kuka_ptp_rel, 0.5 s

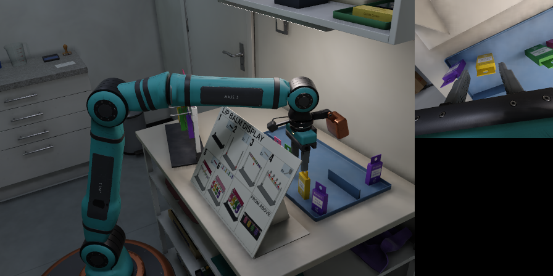R joints 39 10 85 0 85 -19, 608 -443 139, 1 -1 -100, 34 94 0, 53. Base. Camera -151 -1142 809, 46 74 -49, 82 -56 -8

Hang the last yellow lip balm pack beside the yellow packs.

PTP_REL {A1 -0.27, A2 1.12, A3 1.61, A4 -0.16, A5 -2.18, A6 0.79}
